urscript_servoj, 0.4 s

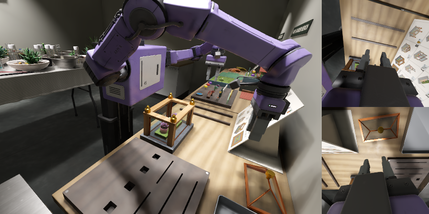R joints 131 17 37 75 -14 -86 49, 589 -165 154, 0 0 -100, 10 -100 0, 38. L joints 101 66 104 124 -22 -136 -161, 391 235 206, 0 0 -100, 100 -4 0, 34. Torso joints 746. Base. Camera 488 -620 392, -38 82 -43, 89 45 7
servoj([2.2876, 0.2926, 0.6435, 1.3018, -0.2475, -1.4981, 0.8629]) # right
rq_move(153) # right
servoj([1.7602, 1.1476, 1.8066, 2.1561, -0.3838, -2.3692, -2.8067]) # left
rq_move(164) # left
set_torso([0.746])
set_base([0.000, 0.000, 0.0000])

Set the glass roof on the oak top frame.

servoj([1.9678, 0.2902, 0.8858, 0.9321, -0.4166, -1.6678, -0.1683]) # right
servoj([1.7593, 1.1477, 1.8063, 2.1557, -0.3842, -2.3691, -2.8073]) # left
set_base([0.000, 0.000, -0.0003])
